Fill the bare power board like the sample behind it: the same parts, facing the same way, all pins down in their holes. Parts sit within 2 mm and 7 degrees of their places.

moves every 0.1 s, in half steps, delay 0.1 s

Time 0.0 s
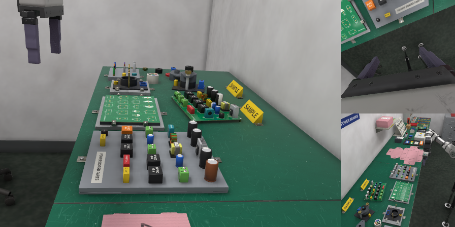C520 R438535421500600499500499400110e446493332

hold
B500502500
B502506502
B503512504
B505518506
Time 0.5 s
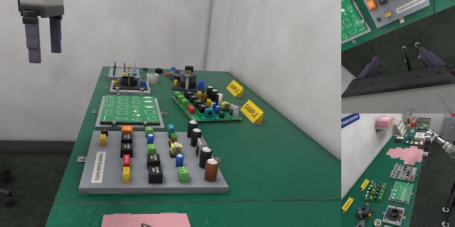C520 R438535423500600499501499400110e446493333

B507525507
B508530509
B509535510
B510538511
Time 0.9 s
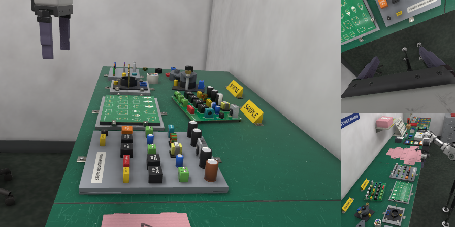C520 R440535436500600499503499400110e449493345

B511541512
B512543513
B512545514
B512545514
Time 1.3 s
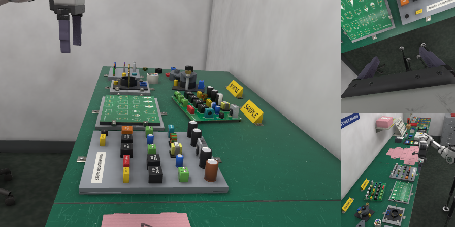C520 R442535457500600499506499400110e454493366

B511544513
B511542512
B511540512
B510536511
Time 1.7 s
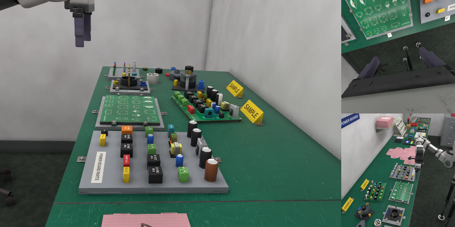C520 R443535480500600499510499400110e459493390

B509532510
B507527508
B506522507
B504516505
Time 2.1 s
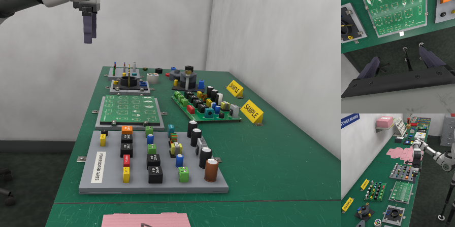C520 R444535496500600499512499401110e462493408

B503510503
hold
hold
hold
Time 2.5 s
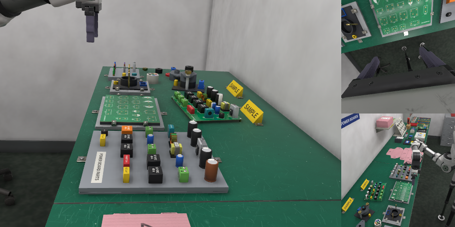C520 R444535501500600499513499401110e463493414

hold
hold
R503496491500506500500
R508492479500516500500
R516492457500532500500
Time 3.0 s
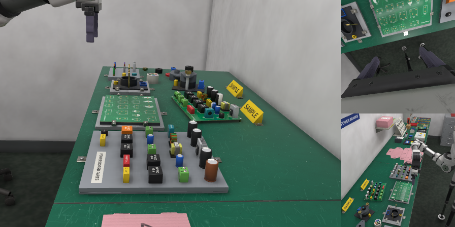C520 R444535500500600499512499401110e463493413

R520496439500544500460
R524498425500554500460
R527500420500560500460
R530504417500562500500
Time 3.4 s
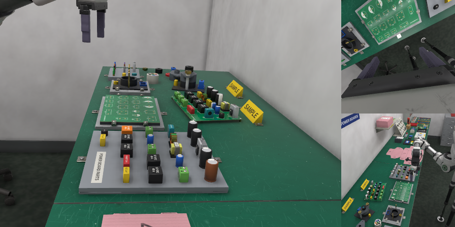C520 R448534489500600500484500401110e457492400

R530512417500562500500
R530528417500560500460
R528550417498560501460
R528576417499562503460
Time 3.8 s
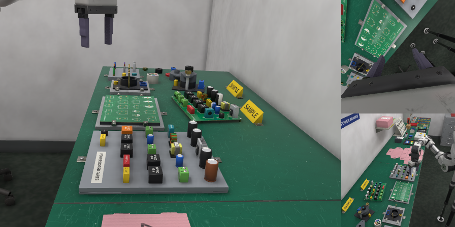C520 R454537472500600500443500418069e445493383

R528596417500562500472
R530608417500562500500
R529608419500560500500
R526600424500556500500
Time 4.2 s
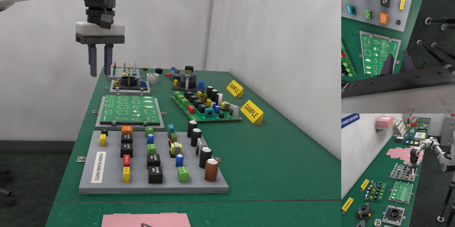C520 R460555455500600500414500450026e432502369

R524586431499550498500
R519560448499538498500
R512536467500526500500
R506516486
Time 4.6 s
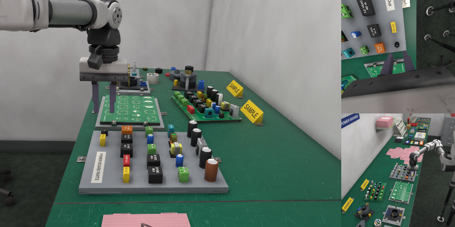C520 R465573441500600500401500483026e422509361

R503506495
R500500500499500498500
hold
hold
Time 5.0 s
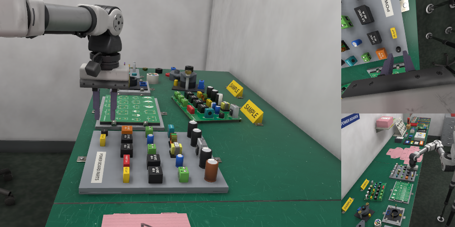C520 R466575439500600500401500488026e420510360

R500516500
R500532500498498501500
R498544501
R498542501498498501500
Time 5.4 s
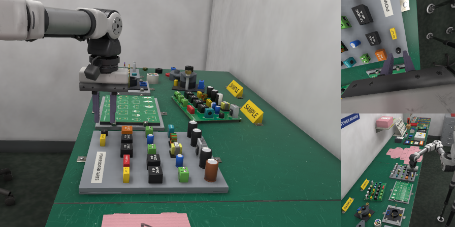C520 R465578439500600500401500488026e421512361

R498532501
R500520500
hold
hold
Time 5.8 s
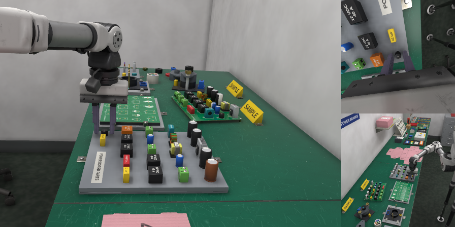C520 R465585439500600499401499487026e422515361

R500500500
R500500500500500500474
hold
hold
hold
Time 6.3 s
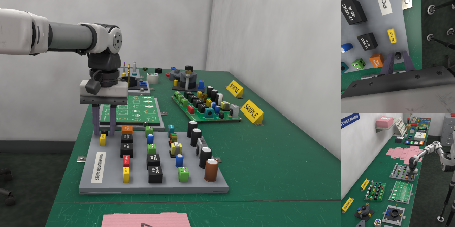C520 R465585439500600499401499487021e422515361

hold
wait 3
R501484502
R504468507
R516452524
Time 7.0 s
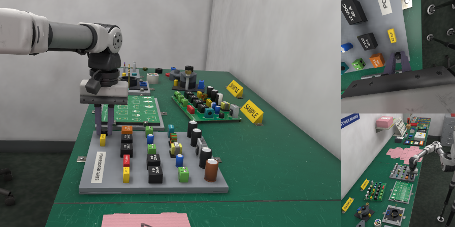C520 R465584439500600499401499487015e422514361

R529446543
R545460569
R555482587
R560504594
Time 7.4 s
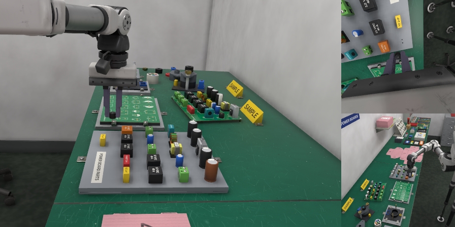C520 R471574447500600499401500487015e431509367

R555516585
R541522562
R525522540
R512514519
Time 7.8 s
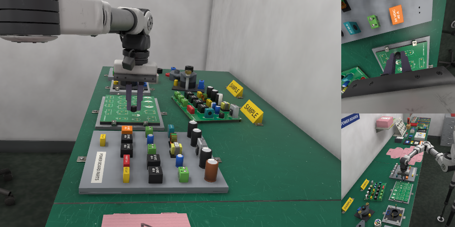C520 R482576464499600498401499487015e448510381

hold
hold
hold
hold
R500506500
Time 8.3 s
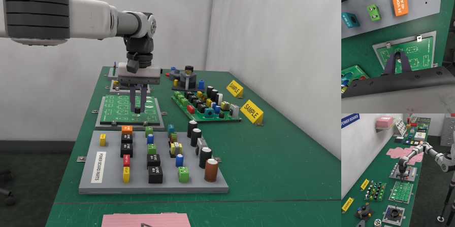C520 R483578467500600499401500487015e450511383

R500512500
R500514500
R499514498
R500512500
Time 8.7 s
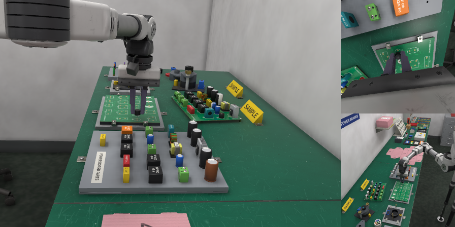C520 R483580467500600499401500487015e450512383

R500512500
R500512500
R500512500
hold
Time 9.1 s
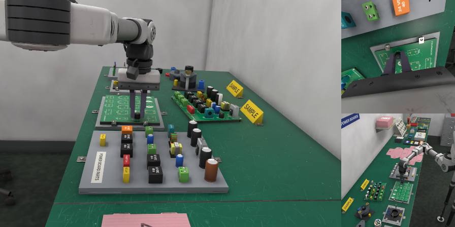C520 R483583467500600499401500487015e450514383

hold
hold
R500502500500500500510
R500502500500500500507
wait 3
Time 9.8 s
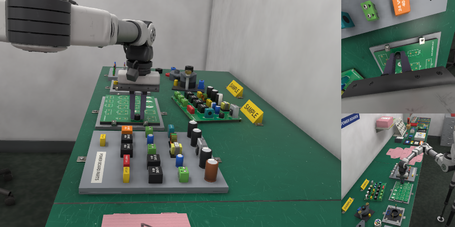C520 R483583467500600499401500487021e451514383

hold
hold
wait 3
R499484498
R501472496
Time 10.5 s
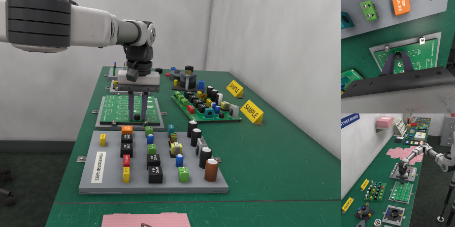C520 R483583467500600499401500487022e451514383

R500468481
R500478460
R501488430
R502496407
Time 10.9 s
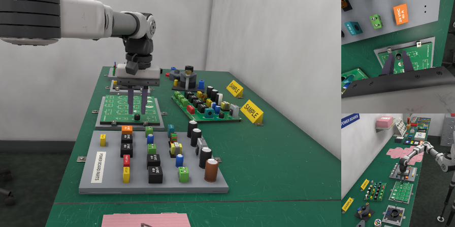C520 R483578459500600499401500487022e445511378

R503498392
R503500386
R503500384e416508441
R502500382
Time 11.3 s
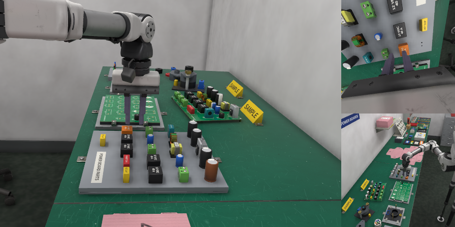C520 R484578439500600499401500487022e433511368

R502500382
R503502384
R503506392
R502510403
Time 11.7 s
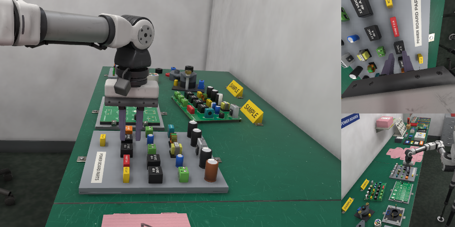C520 R484578415500600499401499487022e416512358

R502514428
R500516454
R500512479
hold
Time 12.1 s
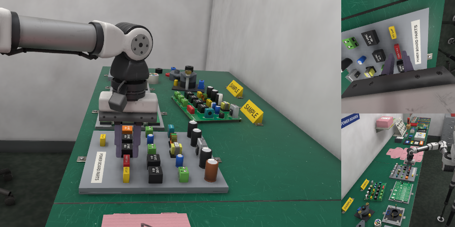C520 R484581402499600499401499487022e408513355

hold
hold
R500510500
R500520500
R501520502
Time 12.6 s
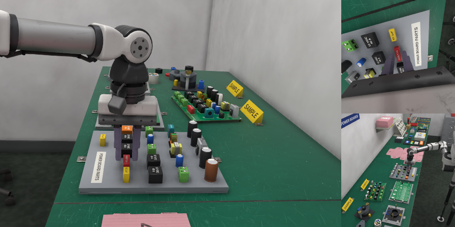C520 R484582402499600499401499487022e407513355

R501514502
R500508500
hold
hold
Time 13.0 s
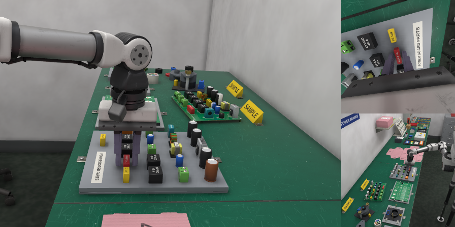C520 R484585402499600499401499487022e408515355

R500500500500500500477
hold
hold
hold
hold
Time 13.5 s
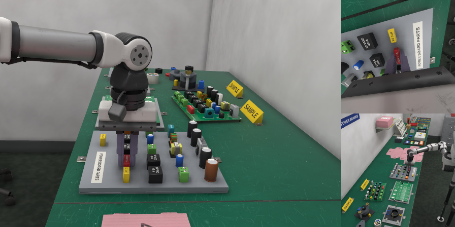C520 R484585402499600499401499487012e408515355

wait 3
R500484500
R500466500
R499450504
R496448514
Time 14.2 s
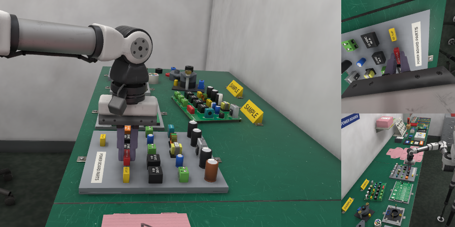C520 R484580402499600499401499487012e407513355

R488464540
R478484568
R470498598
R465500619e552500519
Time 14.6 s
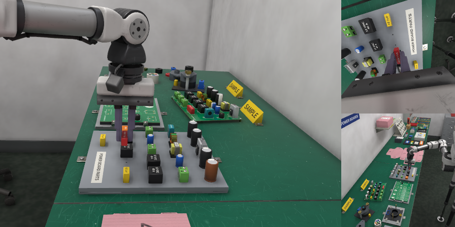C520 R481574412500600499401499487012e409509356

R461500628
R459500629
R461500628
R461500628
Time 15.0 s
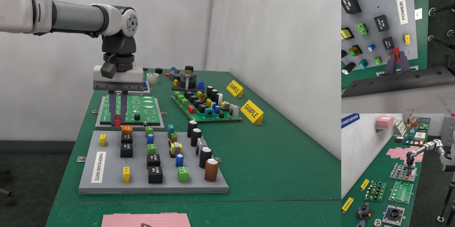C520 R473574437500600498401500487012e422508361

R461500628
R461502626
R461510620
R465520608
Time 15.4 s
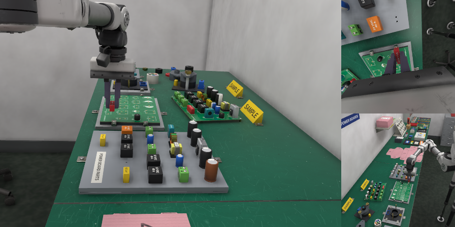C520 R466575463500600498401500487012e441506375

R475526579
R484524549
R493514523
hold
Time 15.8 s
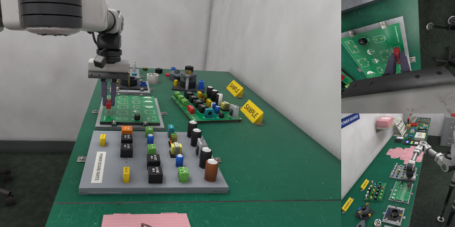C520 R461579478500600499401500487012e454508388

hold
hold
hold
R500506500
R500512500
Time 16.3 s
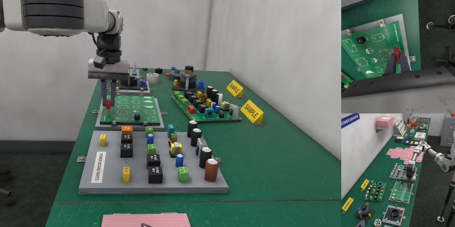C520 R461580478500600499401500487012e454508389

R500516500
R502514499
R500512500e501514497
R500510500
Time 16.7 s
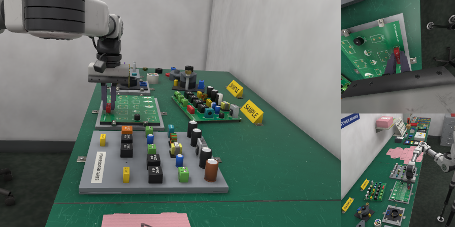C520 R461583478500600499401500487012e455510389

hold
R500502500
hold
hold
R500502500500500500510
R500502500500500500507
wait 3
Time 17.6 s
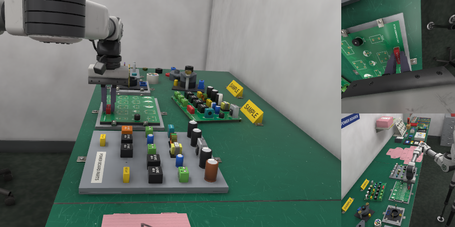C520 R461583478500600499401500487012e455511389

R500500500
hold
hold
R500486500
R501472497
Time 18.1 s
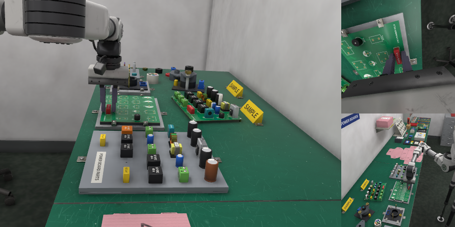C520 R461583478500600499401500487019e455511389

R504468494
R509476489
R527488472
R547496451500500500508
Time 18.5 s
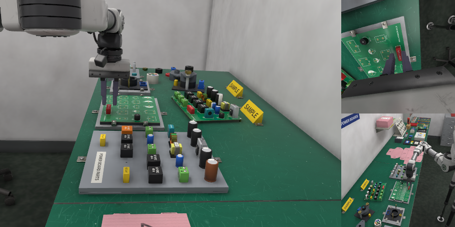C520 R462578477500600499401500487019e454508388

R567500428
R579502414
R587502405
R587502405
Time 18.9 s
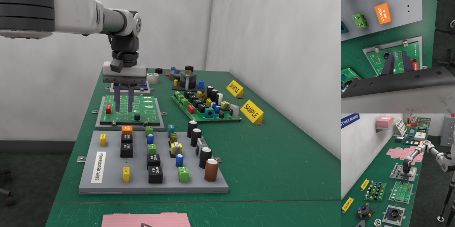C520 R476578462500600499401500487027e446509379

R578502414
R567504426
R547508449
R526510471
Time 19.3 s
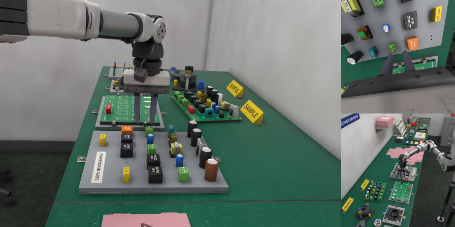C520 R491578445499600499401499487027e439510372

R511508490
hold
R500500500
hold
hold
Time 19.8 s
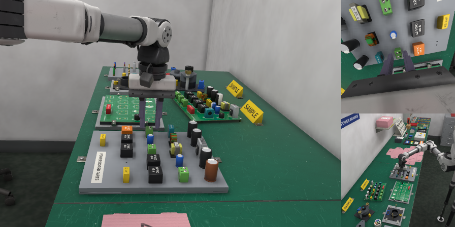C520 R493580443500600499401500487027e438511372

hold
R499512503
R499522503
R499522503
R500516500
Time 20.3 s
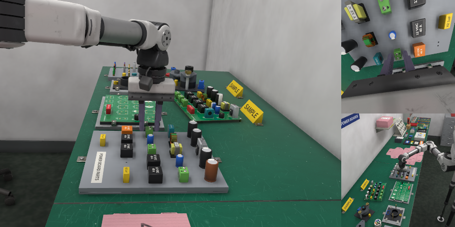C520 R493582443500600499401500487027e438511372

hold
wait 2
R500500500500500500473
hold
hold
